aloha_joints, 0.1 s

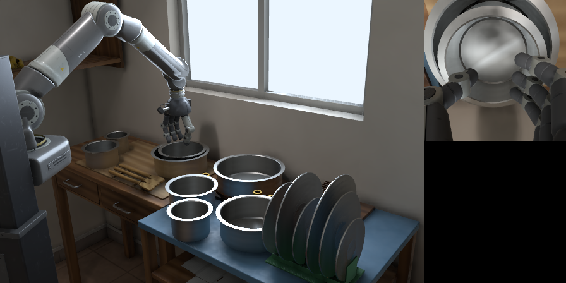R joints 29 49 4 80 -20 59 -95, 644 -283 141, 0 0 -100, 56 83 0, 51, tips 0 -39 176, 30 37 178, 0 36 178, -30 36 178. Torso joints 789. Base. Camera -953 -818 721, 91 23 -34, 23 -97 -4
[0.499, 0.861, 0.075, 1.400, -0.350, 1.028, -1.660, 0.34, 0.000, -0.039, 0.176, 0.030, 0.037, 0.178, 0.000, 0.036, 0.178, -0.030, 0.036, 0.178, 0.789, 0.000, 0.000, 0.000]

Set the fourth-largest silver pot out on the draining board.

[0.503, 0.869, 0.068, 1.380, -0.355, 1.043, -1.660, 0.35, 0.000, -0.039, 0.176, 0.030, 0.037, 0.179, 0.000, 0.037, 0.178, -0.030, 0.037, 0.179, 0.789, 0.000, 0.000, 0.000]
